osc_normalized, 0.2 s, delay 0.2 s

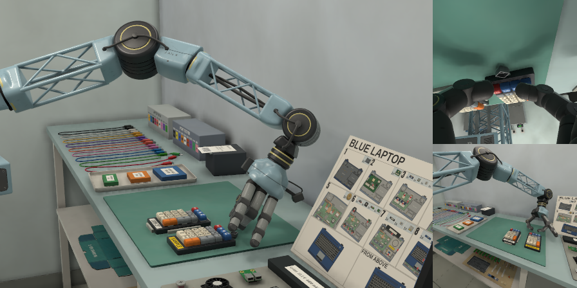R 580 -489 39, -56 19 -81, -48 -87 13, 28, tips 0 -27 158, 30 122 160, 0 24 160, -30 125 157. Camera -206 -1581 561, 54 81 -24, 83 -56 -1

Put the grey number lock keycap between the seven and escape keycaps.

[-0.002, 0.000, -0.039, 0.000, 0.000, 0.000, 0.64, 0.000, 0.000, 0.000, 0.000, 0.000, 0.000, 0.000, 0.000, 0.000, 0.000, 0.000, 0.000]
